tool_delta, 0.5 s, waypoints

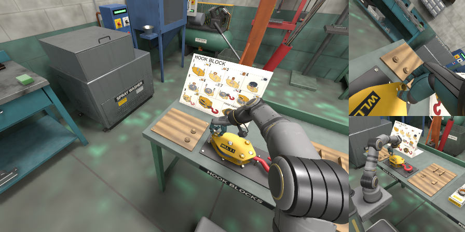R 188 523 427, 0 100 0, -84 0 54, 8, tips 12 23 104, 13 52 105, 6 37 62. Base. Camera 589, 0 70 72, 100 0 0

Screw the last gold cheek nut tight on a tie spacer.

R502498501500500629492t503518495i503486494m500500496 B500500500
